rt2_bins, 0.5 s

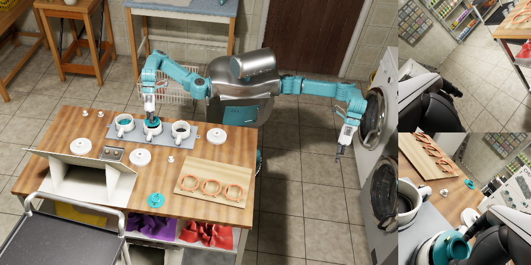R 302 -497 97, 0 0 -100, 99 -13 0, 20, tips 14 23 124, 14 71 125, 7 45 63. L 641 348 153, 0 0 -100, -90 43 0, 71, tips 15 12 123, 15 -105 124, 7 -44 74. Base. Camera 1695 -419 1418, -69 8 -72, 10 100 2

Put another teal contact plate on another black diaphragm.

0 129 127 121 159 123 138 242 128 128 128 128 128 128 128 128 128 128 128 128 128 128 128 65 128 128 128 128 128 128 128 128 128 128 128 128
